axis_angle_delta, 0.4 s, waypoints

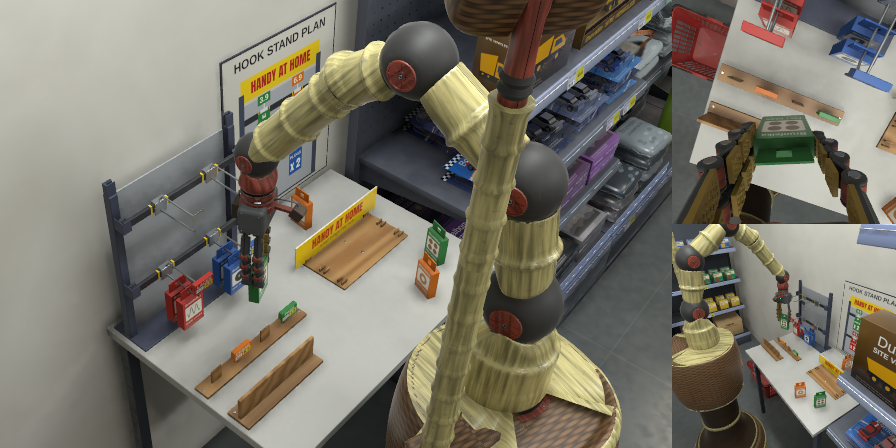R 514 208 263, 0 -1 -100, 68 -74 1, 57. Camera -554 788 1447, 61 -44 -66, -54 -84 6

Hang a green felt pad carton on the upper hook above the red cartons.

position: 5.8 8.5 4.9; rotation: 0.01 0.00 -1.00 24.2; gripper: 5.5
